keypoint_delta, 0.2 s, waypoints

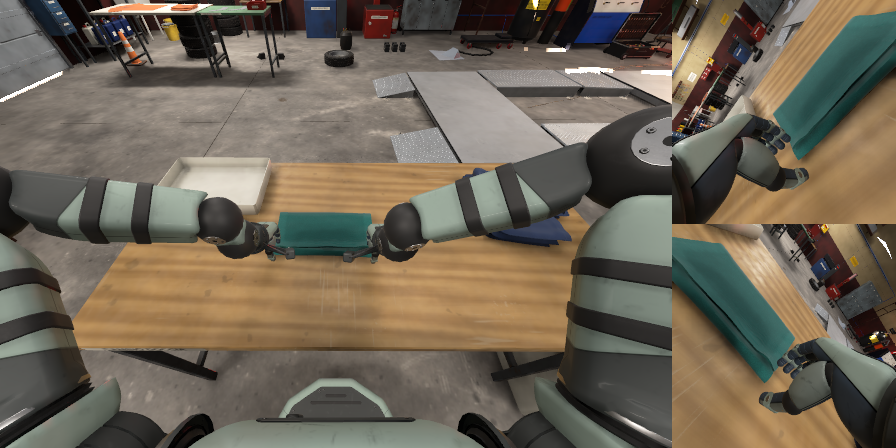R 94 502 331, -1 100 0, 0 0 100, 40, tips 13 13 105, 18 65 105, 3 65 105, -10 66 102. L -160 503 338, 0 100 0, 1 0 -100, 40, tips 12 -13 104, 17 -66 105, 3 -65 106, -10 -66 102. Base. Head 0 50. Camera 1378, 0 77 64, 100 0 0

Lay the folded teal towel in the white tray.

R500500500499501495499501504t500499500i500501500m500502500r500501500 L501500500499500496499500505t500501500i500499500m500498500r500500500 B500500500 E499499
